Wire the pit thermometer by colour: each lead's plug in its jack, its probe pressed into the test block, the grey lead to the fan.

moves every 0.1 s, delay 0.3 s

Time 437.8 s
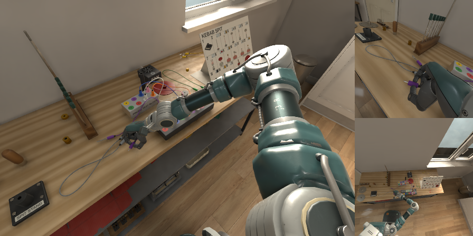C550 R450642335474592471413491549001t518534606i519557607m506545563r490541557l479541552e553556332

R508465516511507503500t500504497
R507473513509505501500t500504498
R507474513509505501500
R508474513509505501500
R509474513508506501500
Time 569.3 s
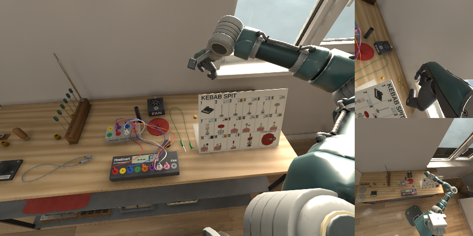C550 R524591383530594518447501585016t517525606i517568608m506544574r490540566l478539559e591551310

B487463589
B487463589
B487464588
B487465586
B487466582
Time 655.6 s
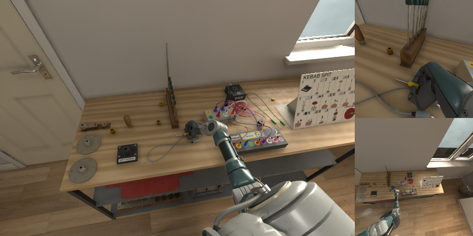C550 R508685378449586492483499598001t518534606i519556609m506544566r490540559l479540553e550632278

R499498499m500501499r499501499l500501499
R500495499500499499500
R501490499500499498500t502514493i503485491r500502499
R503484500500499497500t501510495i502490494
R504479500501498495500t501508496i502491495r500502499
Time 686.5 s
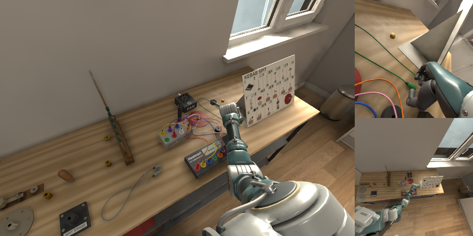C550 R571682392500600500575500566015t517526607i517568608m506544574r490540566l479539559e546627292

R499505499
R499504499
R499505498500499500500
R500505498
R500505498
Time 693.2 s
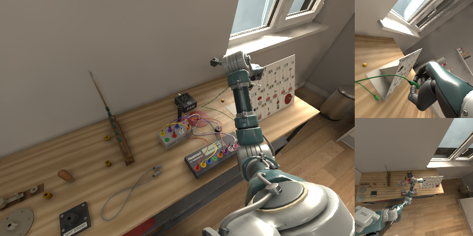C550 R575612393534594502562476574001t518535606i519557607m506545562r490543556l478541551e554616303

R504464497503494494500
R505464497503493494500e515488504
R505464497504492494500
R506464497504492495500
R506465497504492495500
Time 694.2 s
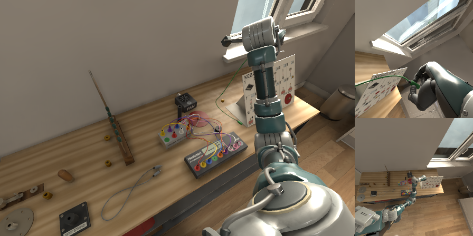C550 R581576392549584521536458583001t518535606i519557607m506545562r490543556l478541551e566605307

R506466498506489496500
R506466497506489497500
R506465497506489497500
R505466497506488497500
R505466498506488498500
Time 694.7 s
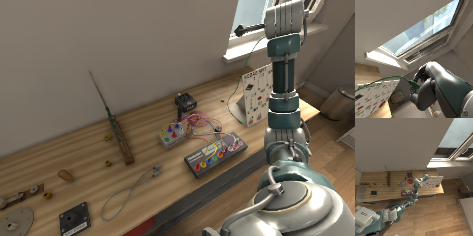C550 R585559393550578538517448584001t518535606i519557607m506545562r490543556l478541551e571600308

R504467498506488499500e511486501
R504466498506488499500
R503467497506487499500
R503467497505487499500
R501468498505487499500
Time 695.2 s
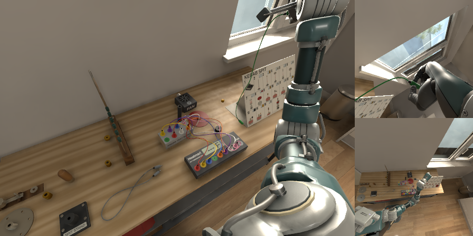C550 R587540393543570557496439579001t518535606i519556607m506545562r490543556l478541551e577592309

R501468498505487500500
R499463496506484501500
R496456494507479501500
R492452490507475502500t502513493
R487454487506474502500
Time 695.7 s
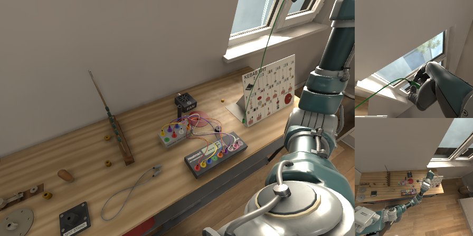C550 R587524393528564571478432570001t518535606i519556607m506545562r490543556l478541551e581583310

R481459483504474502500
R475464481503475502500
R470470478502476502500
R466475475501477501500e501480502
R462481471500477500500
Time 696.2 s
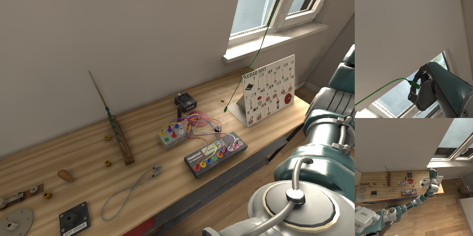C550 R580504389497558581455426551001t518535606i519556607m506545562r490543556l478541551e586569310

R457486468500478500500
R458491470499481499500
R465495475499486498500
R471497479499489498500
R473499480499490499500
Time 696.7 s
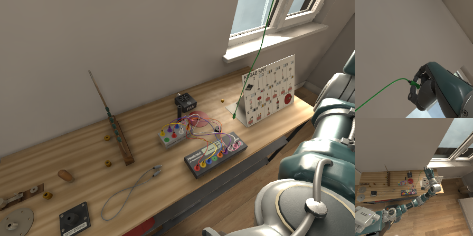C550 R560494376466557575440426529001t518535606i519556607m506545562r490543556l478541551e587560311

R472499479499490499500
R472499479500491498500
R472498479500491497500
R471498479500491497500
R472498479499491497500
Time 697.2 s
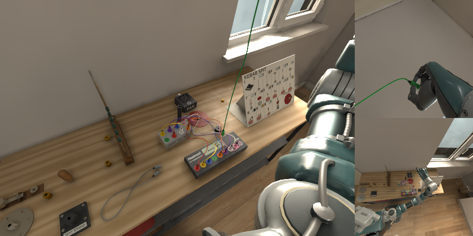C550 R545493366455560566433428519001t518535606i519556607m506545562r490543556l478541551e584559313

R471499478499491497500
R471499478500492497500
R471499478500492497500
R479499484500494497500
R489499491
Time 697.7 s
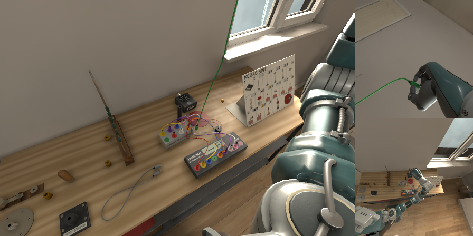C550 R531493356449563558427432509001t518535606i519556607m506545562r490543556l478541551e581557317

hold
hold
hold
hold
hold
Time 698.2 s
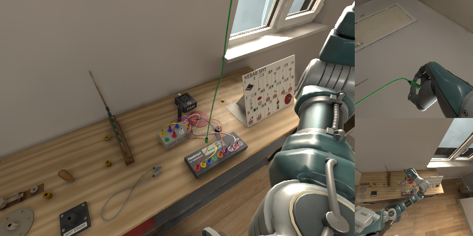C550 R524493351447565555424435504001t518535606i519556607m506545562r490543556l478541551e578556319

hold
hold
R488500489500497498500
R476500480501494497500
R467500475501492496500
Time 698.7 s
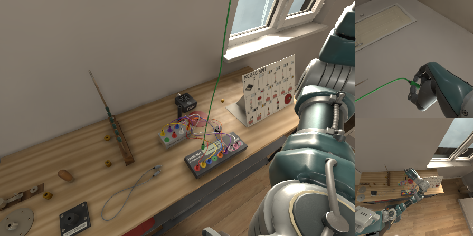C550 R524493351447564555424435504001t518535606i519556607m506545562r490543556l478541551e578556319

R468500476501492496500
R470501476501493495500
R471502476501494495500
R471501476501494495500
R470501476501494495500
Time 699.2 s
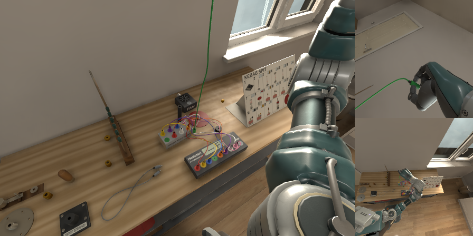C550 R512493342445567550421439495001t518535606i519556607m506545562r490543556l478541551e573554322

R471501477501494495500t502513494i503486490
R472502477502494495500
R473502477502494495500
R471502476502495495500
R465502472502494494500
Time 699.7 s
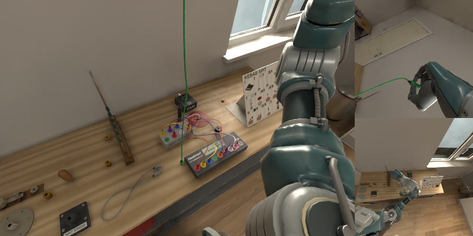C550 R497495332447571546416447486001t518535606i519556607m506545562r490543556l478541551e565549327

R459503467503493493500
R459504465503493493500
R463504467503494493500
R469504472503495494500
R473504476503496495500
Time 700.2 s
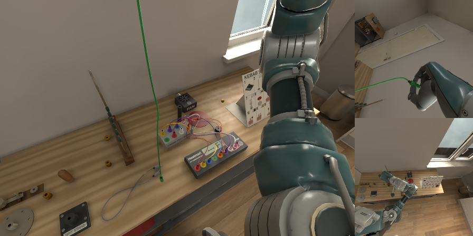C550 R478497317451575544413458473001t518535606i519556607m506545562r490543556l478541551e550540331

R478503480502497497500
R483502483502498497500
R488501488502498498500
R491501491
hold
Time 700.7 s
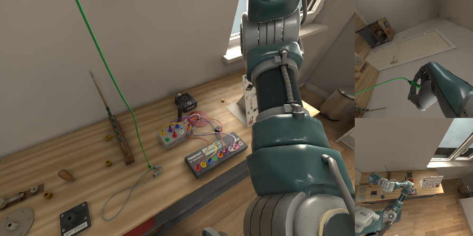C550 R466499307454577544412466467001t518535606i519556607m506545562r490543556l478541551e541534332

hold
hold
R500500498500500499500
hold
hold
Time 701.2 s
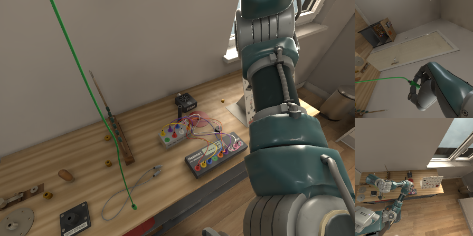C550 R464499305455577544412468465001t518535606i519556607m506545562r490543556l478541551e537532332

R499499497
hold
hold
hold
hold
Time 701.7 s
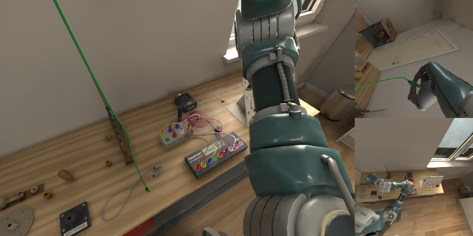C550 R464499305455578544412469465001t518535606i519556607m506545562r490543556l478541551e537532332

hold
hold
hold
hold
hold
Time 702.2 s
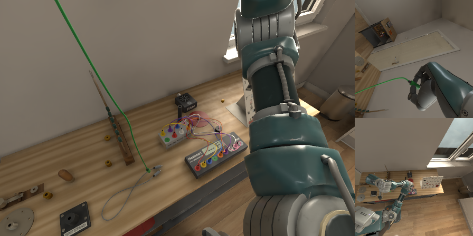C550 R464499305455578544412469465001t518535606i519556607m506545562r490543556l478541551e537532332

hold
hold
hold
hold
hold
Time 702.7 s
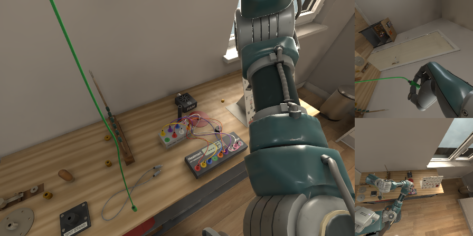C550 R464499305455578544412469465001t518535606i519556607m506545562r490543556l478541551e537532332

hold
hold
hold
hold
hold
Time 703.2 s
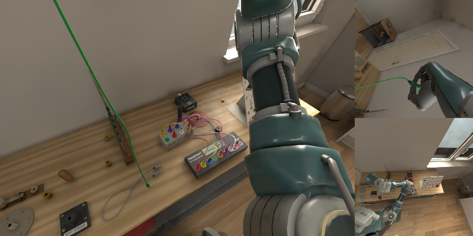C550 R464499305455578544412469465001t518535606i519556607m506545562r490543556l478541551e537532332

hold
hold
hold
hold
hold
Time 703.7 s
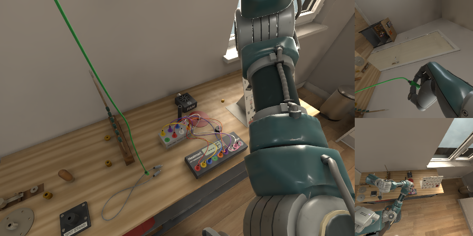C550 R464499305455578544412469465001t518535606i519556607m506545562r490543556l478541551e537532332

hold
hold
hold
hold
hold
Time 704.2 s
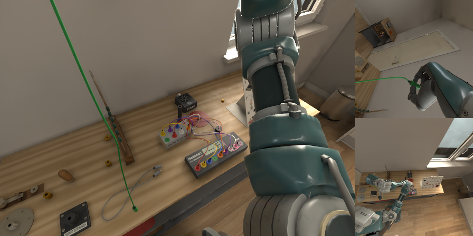C550 R464499305455578544412469465001t518535606i519556607m506545562r490543556l478541551e537532332

hold
hold
hold
hold
hold
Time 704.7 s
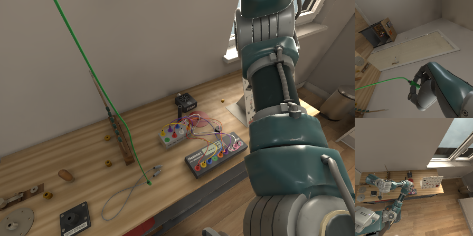C550 R464499305455578544412469465001t518535606i519556607m506545562r490543556l478541551e537532332

hold
hold
hold
hold
hold
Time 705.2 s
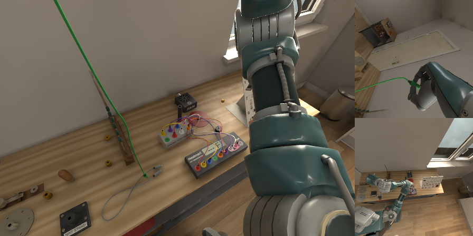C550 R464499305455578544412469465001t518535606i519556607m506545562r490543556l478541551e537532332

hold
hold
hold
hold
hold
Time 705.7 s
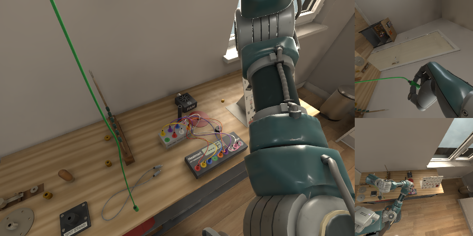C550 R464499305455578544412469465001t518535606i519556607m506545562r490543556l478541551e537532332

hold
hold
hold
hold
hold
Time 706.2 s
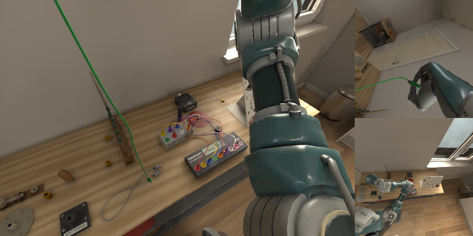C550 R464499305455578544412469465001t518535606i519556607m506545562r490543556l478541551e537532332

hold
hold
hold
hold
hold
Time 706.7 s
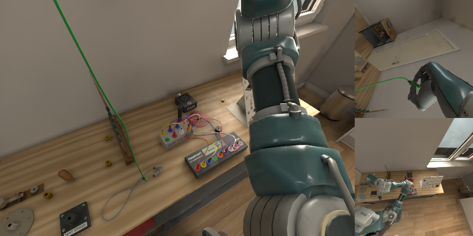C550 R464499305455578544412469465001t518535606i519556607m506545562r490543556l478541551e537532332

hold
hold
hold
hold
hold
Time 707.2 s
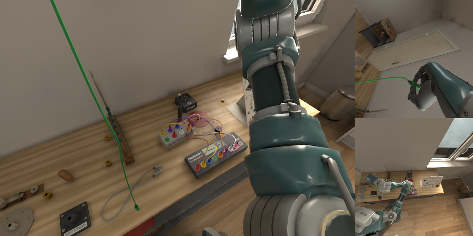C550 R464499305455578544412469465001t518535606i519556607m506545562r490543556l478541551e537532332

hold
hold
hold
hold
hold
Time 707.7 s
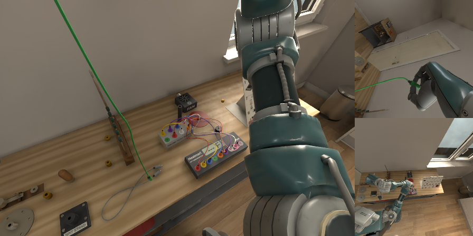C550 R464499305455578544412469465001t518535606i519556607m506545562r490543556l478541551e537532332

Rt500513494
hold
hold
hold
hold
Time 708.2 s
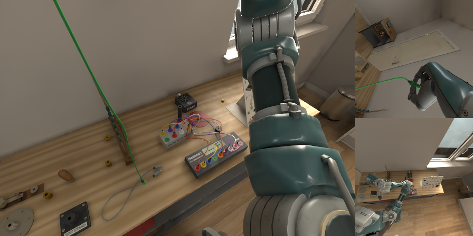C550 R464499305455578544412469465001t517535606i519556607m506545562r490543556l478541551e537532332

hold
hold
hold
hold
hold
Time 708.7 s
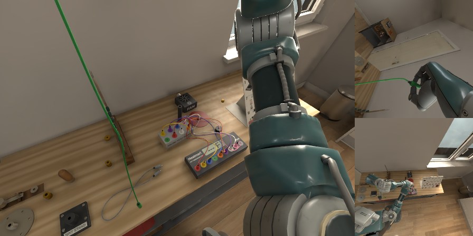C550 R464499305455578544412469465001t516535606i519556607m506545562r490543556l478541551e537532332

R500500500
R500503507
R500506515t503513493
R498512517500499499500
R496517514501499498500
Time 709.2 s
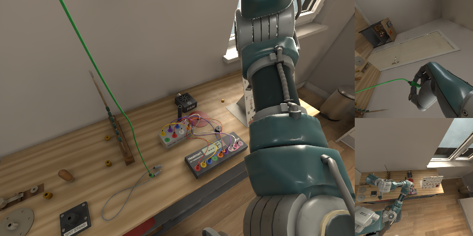C550 R464499305455578544412469465001t516535606i519556607m506545562r490543556l478541551e537532332

R493522504501499498500
R491523494501499498500
R490524483501499498500
R490524478501499498500
R491524475501498498500
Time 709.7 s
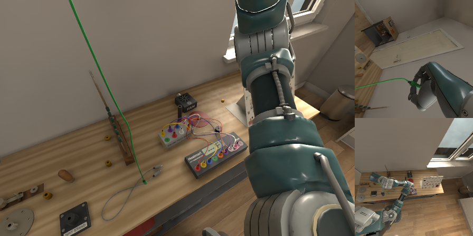C550 R462507311456578544412471464001t517535606i519556607m506545562r490543556l478541551e539539333

R492523478501498498500
R495522484501499498500
R498520491500499498500
R501515499
R502509505500499499500
